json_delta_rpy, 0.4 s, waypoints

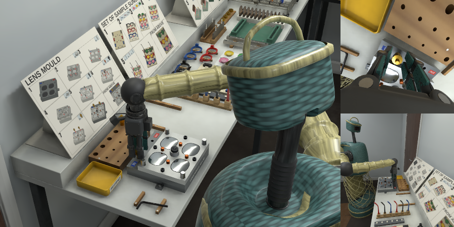R 731 5 76, 0 -1 -100, 75 -66 0, 35. Base. Camera -404 477 1115, 72 -37 -59, -47 -88 -1

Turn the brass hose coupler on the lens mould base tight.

{"arm": {"position": {"x": 0.2, "y": -0.6, "z": -0.2}, "rotation": {"roll": 0.5, "pitch": 0.3, "yaw": 48.7}}}
